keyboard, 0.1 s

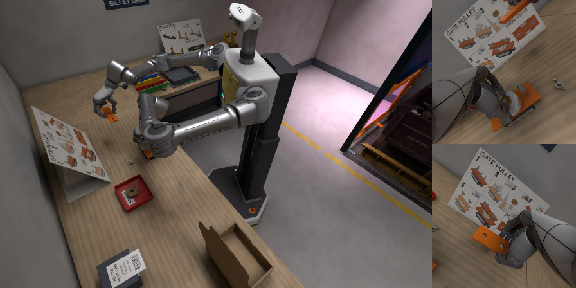R -523 745 918, 0 100 0, -80 0 -60, 32, tips 14 24 134, 26 72 135, 8 72 135, -12 46 60. L -338 862 833, 1 100 0, 84 -1 54, 10, tips 17 -32 122, 18 -68 124, 7 -48 72, -11 -45 64. Base. Camera 938, 3 72 70, 100 -4 0

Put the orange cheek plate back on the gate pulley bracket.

R> x15 L> x10
